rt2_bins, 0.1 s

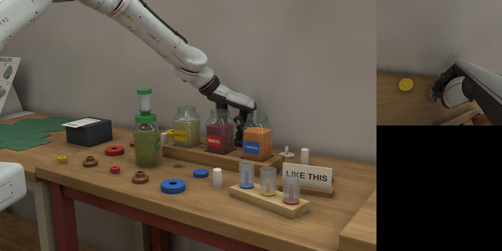R 697 -479 27, 5 -6 -100, 57 -82 8, 0, tips 21 54 177, 34 75 178, 9 75 178, -14 57 94, -31 56 85. Base. Camera -568 -695 393, 93 27 -24, 27 -96 -3

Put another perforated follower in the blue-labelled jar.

0 128 128 128 128 128 128 255 128 129 127 128 128 128 128 127 128 128 128 125 129 128 126 128 128 128
